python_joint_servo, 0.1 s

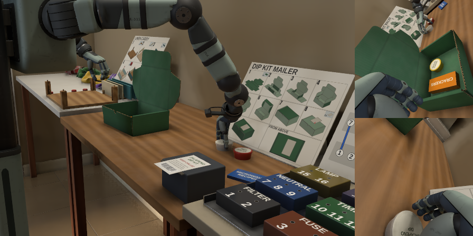R joints 101 42 7 73 -26 -29 -88, 509 -344 826, 1 0 -100, 50 87 0, 78, tips 13 -6 104, 17 84 105, 3 84 106, -11 84 102. L joints 53 97 118 135 37 -9 -104, 356 257 981, 8 -11 -99, -57 81 -13, 20, tips 13 -23 104, 17 -55 105, 3 -56 106, -11 -56 102. Torso joints 785. Base. Camera -296 -1170 1198, 58 78 -25, 80 -60 0
right.servo_j([1.771, 0.731, 0.123, 1.277, -0.448, -0.509, -1.532])
right.gripper.move(0.078)
right.move_thumb(0.013, -0.006, 0.104)
right.move_index(0.017, 0.084, 0.105)
right.move_middle(0.003, 0.084, 0.106)
right.move_ring(-0.011, 0.084, 0.102)
left.servo_j([0.919, 1.695, 2.062, 2.350, 0.654, -0.152, -1.817])
left.gripper.move(0.020)
left.move_thumb(0.013, -0.023, 0.104)
left.move_index(0.017, -0.055, 0.105)
left.move_middle(0.003, -0.056, 0.106)
left.move_ring(-0.011, -0.056, 0.102)
torso.move(0.785)
base.move(0.000, 0.000, 0.000)

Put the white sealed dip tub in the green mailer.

right.servo_j([1.744, 0.728, 0.134, 1.260, -0.455, -0.503, -1.532])
right.move_index(0.017, 0.085, 0.105)
right.move_middle(0.003, 0.085, 0.106)
right.move_ring(-0.010, 0.085, 0.102)
left.move_thumb(0.013, -0.023, 0.105)
